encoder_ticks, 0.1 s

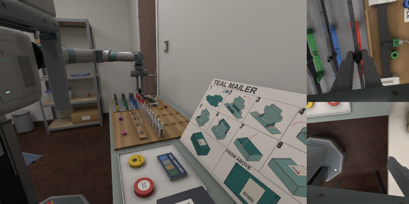R joints -17 128 20 121 122 -71 38, 456 -392 277, 0 0 -100, 0 -100 0, 128. L joints 92 71 -95 95 -92 89 -52, 565 537 106, -1 5 -100, 97 24 0, 17. Torso joints 712. Base. Camera 612 -589 352, 5 96 -29, 100 -6 -3
1854,3507,2270,3422,3432,1240,2477,128,3099,2850,969,3125,1004,3059,1457,17,712,0,0,2048

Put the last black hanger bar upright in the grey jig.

1854,3507,2270,3422,3432,1240,2477,128,3096,2849,968,3125,1003,3055,1458,0,712,0,0,2048
